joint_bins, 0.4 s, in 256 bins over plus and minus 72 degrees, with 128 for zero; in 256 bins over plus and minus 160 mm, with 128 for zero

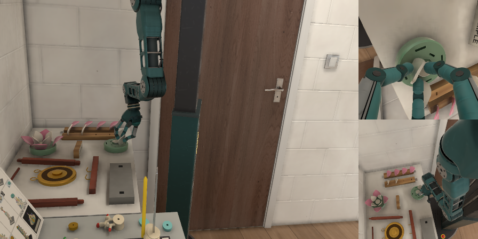R joints 56 -25 106 -4 -101 -36, 191 -96 71, 39 -2 -92, 84 -40 37, 21, tips 0 -18 153, 17 10 153, -17 10 153. Torso joints 835. Base. Camera -198 1366 699, 8 -94 -33, -99 -11 7

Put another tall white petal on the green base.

128 125 142 126 117 125 48 128 125 129 131 130 128 127 129 128 128 128 128 128
